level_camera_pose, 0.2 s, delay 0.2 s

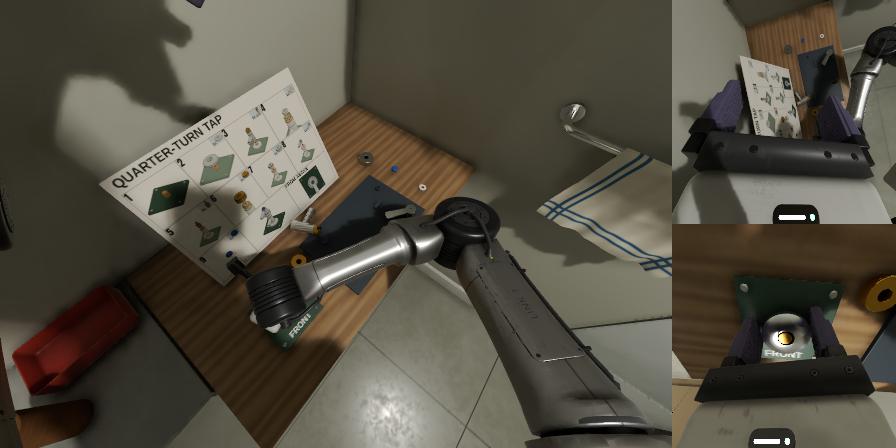R -123 540 97, -19 98 10, 44 -1 90, 59. L -132 57 296, 50 70 52, 49 27 -83, 94. Base. Head -4 62. Camera 575, 0 88 48, 100 0 0
R469635274481598510544499590059 L467514324550570552549527417094 B500500500 E500500

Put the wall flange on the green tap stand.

R469638274481598510544499590049 E501500
